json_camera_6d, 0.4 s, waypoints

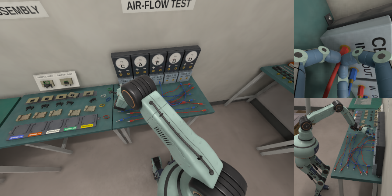R -206 -93 869, -10 -55 83, 73 -61 -31, 3, tips 0 -12 132, 4 2 130, -11 6 132. Base. Head -10 54. Camera 693, 0 -59 -81
{"arm": {"position": [-0.206, -0.093, 0.869], "rotation": [-0.676, -0.572, -0.466, 0.730, -0.606, -0.315], "gripper": 0.003, "thumb": [0.000, -0.012, 0.132], "index": [0.004, 0.002, 0.130], "middle": [-0.011, 0.006, 0.132]}, "base": [0.000, 0.000, 0.000], "head": [-0.175, 0.943]}

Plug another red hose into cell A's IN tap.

{"arm": {"position": [-0.206, -0.100, 0.876], "rotation": [-0.672, -0.571, -0.471, 0.733, -0.601, -0.318], "gripper": 0.000, "thumb": [0.000, 0.002, 0.124], "index": [-0.010, -0.006, 0.119], "middle": [0.008, -0.004, 0.119]}, "base": [0.000, 0.000, -0.001], "head": [-0.177, 0.940]}
